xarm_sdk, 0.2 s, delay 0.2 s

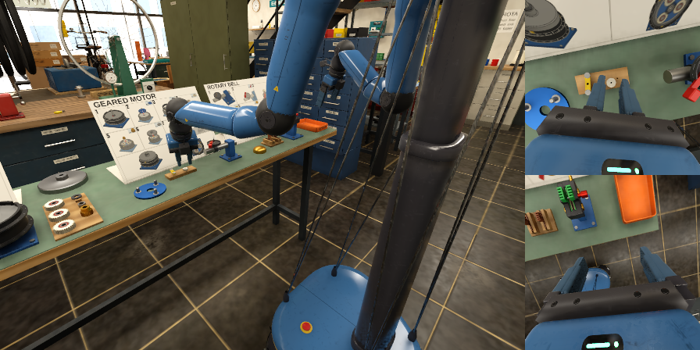R 407 -343 192, 35 -14 -93, -5 -99 13, 94. L 561 313 54, 40 -14 -91, -33 -94 0, 27. Base. Camera -257 697 439, 64 -61 -46, -69 -72 -1
right.set_servo_cartesian([406.6, -342.8, 192.4, 172.2, -20.5, -0.1])
right.set_gripper_position(850)
left.set_servo_cartesian([561.4, 313.3, 54.3, -180.0, -25.1, -19.4])
left.set_gripper_position(244)
base.move(0.0, 0.0, 0.0)

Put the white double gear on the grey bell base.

right.set_servo_cartesian([406.6, -342.9, 192.1, 172.2, -20.4, -0.1])
left.set_servo_cartesian([570.6, 309.9, 34.8, -180.0, -25.1, -19.4])
base.move(0.1, 0.0, 0.0)
